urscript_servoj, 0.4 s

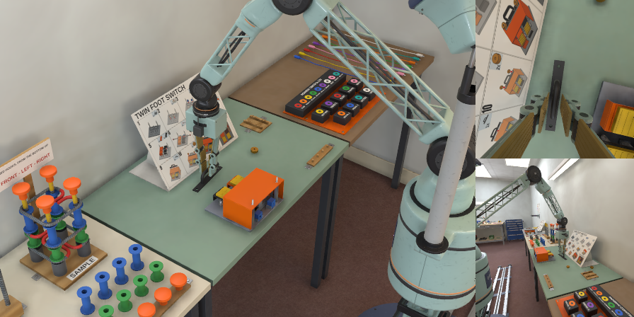R joints -12 48 100 0 32 97, 812 167 52, 0 0 -100, -100 -9 0, 26. Torso joints 154. Base. Camera -326 1623 1443, 46 -66 -59, -82 -57 1
servoj([-0.2121, 0.8344, 1.7462, -0.0070, 0.5612, 1.7004])
rq_move(218)
set_torso([0.154])
set_base([0.000, 0.000, 0.0000])

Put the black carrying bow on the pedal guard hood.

rq_move(255)
set_base([0.000, 0.000, -0.0001])
